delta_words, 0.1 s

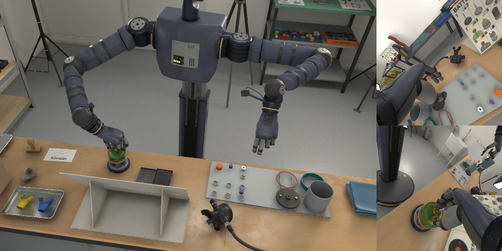R -272 1009 990, 0 100 0, 99 0 13, 22, tips 15 27 124, 23 64 126, 6 65 125, -9 40 66, -21 39 59. L 289 878 889, 0 100 0, 27 0 96, 31, tips 15 -24 125, 24 -70 126, 6 -70 125, -10 -40 66, -21 -39 59. Base. Camera 1112, 2 66 75, 100 -3 0

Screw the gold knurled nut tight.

R away 1 cw 7 close 4t500499500i500497500m500495500r500500500l500500500 L away 1 close 1m500500500r500499500l500500500 B500500500
